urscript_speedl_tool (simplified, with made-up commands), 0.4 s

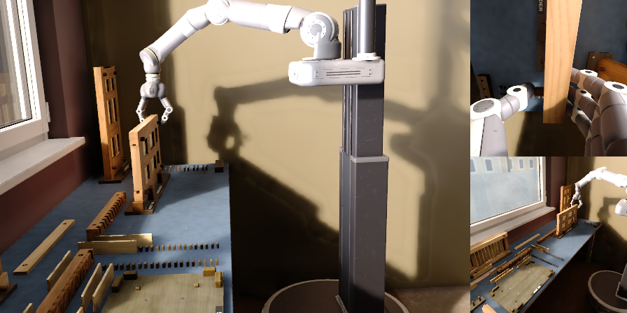R -362 261 2041, -2 100 0, -100 -2 -2, 42, tips 0 -34 175, 30 32 178, 0 31 178, -30 32 178. Base. Camera 529, -1 21 98, 100 4 0

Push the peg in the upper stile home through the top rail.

speedl(in_tool([0.000, 0.000, 0.000, 0.00, 0.00, 0.00]), a=5)
rq_move(161)
set_thumb([0.000, -0.018, 0.001])
set_index([0.000, 0.017, 0.001])
set_middle([0.000, 0.019, 0.001])
set_ring([0.000, 0.015, 0.001])
set_base([0.000, 0.000, 0.000])
